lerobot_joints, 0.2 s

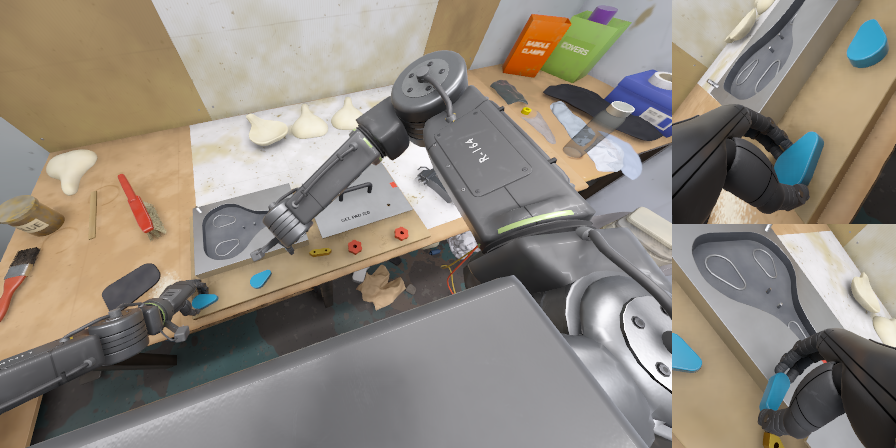R joints 96 12 -125 114 49 -61 104, 413 21 103, -15 -6 -99, 95 26 -17, 36, tips 13 14 104, 20 63 105, 5 63 105, -8 34 49, -18 34 44. L joints 72 78 -124 126 2 -35 80, 361 275 32, 1 0 -100, -95 32 -1, 33, tips 13 -15 104, 20 -62 105, 5 -61 105, -8 -33 50, -18 -33 44. Torso joints 730. Camera 119 -20 635, 50 -16 -85, -31 -95 0
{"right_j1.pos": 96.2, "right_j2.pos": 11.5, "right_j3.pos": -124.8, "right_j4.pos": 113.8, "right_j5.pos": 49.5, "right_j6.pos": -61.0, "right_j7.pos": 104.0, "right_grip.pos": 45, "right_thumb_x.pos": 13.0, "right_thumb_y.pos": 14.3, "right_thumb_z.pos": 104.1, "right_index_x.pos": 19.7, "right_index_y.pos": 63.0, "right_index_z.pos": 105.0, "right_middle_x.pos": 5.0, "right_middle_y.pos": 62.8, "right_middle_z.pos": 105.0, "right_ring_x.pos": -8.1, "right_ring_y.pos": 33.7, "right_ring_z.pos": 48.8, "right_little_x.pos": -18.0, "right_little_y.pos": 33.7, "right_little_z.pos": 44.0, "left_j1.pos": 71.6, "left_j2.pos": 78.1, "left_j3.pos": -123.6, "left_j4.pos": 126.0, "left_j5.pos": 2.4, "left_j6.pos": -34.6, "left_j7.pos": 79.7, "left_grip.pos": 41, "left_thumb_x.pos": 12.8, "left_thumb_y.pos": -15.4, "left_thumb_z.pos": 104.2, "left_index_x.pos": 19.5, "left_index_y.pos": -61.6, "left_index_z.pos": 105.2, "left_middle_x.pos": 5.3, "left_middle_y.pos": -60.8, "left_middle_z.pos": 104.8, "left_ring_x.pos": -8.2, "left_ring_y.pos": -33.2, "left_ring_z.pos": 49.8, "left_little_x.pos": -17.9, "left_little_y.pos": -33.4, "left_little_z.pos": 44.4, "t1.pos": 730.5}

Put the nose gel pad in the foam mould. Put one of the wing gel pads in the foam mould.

{"right_j1.pos": 99.3, "right_j2.pos": 12.6, "right_j3.pos": -123.8, "right_j4.pos": 103.3, "right_j5.pos": 67.4, "right_j6.pos": -46.0, "right_j7.pos": 67.9, "right_grip.pos": 26, "right_thumb_x.pos": 14.0, "right_thumb_y.pos": 29.1, "right_thumb_z.pos": 101.2, "right_index_x.pos": 19.0, "right_index_y.pos": 55.9, "right_index_z.pos": 103.5, "right_middle_x.pos": 5.0, "right_middle_y.pos": 55.8, "right_middle_z.pos": 103.2, "right_ring_x.pos": -8.2, "right_ring_y.pos": 33.8, "right_ring_z.pos": 48.6, "right_little_x.pos": -17.8, "right_little_y.pos": 33.7, "right_little_z.pos": 43.7, "left_j1.pos": 72.0, "left_j2.pos": 78.5, "left_j3.pos": -123.7, "left_j4.pos": 126.4, "left_j5.pos": 2.9, "left_j6.pos": -34.6, "left_j7.pos": 79.1, "left_grip.pos": 23, "left_thumb_x.pos": 13.8, "left_thumb_y.pos": -29.5, "left_thumb_z.pos": 101.6, "left_index_x.pos": 18.8, "left_index_y.pos": -54.5, "left_index_z.pos": 104.0, "left_middle_x.pos": 5.1, "left_middle_y.pos": -54.3, "left_middle_z.pos": 102.9, "left_ring_x.pos": -8.3, "left_ring_y.pos": -33.3, "left_ring_z.pos": 49.1, "left_little_x.pos": -17.7, "left_little_y.pos": -33.8, "left_little_z.pos": 43.7, "t1.pos": 727.9}
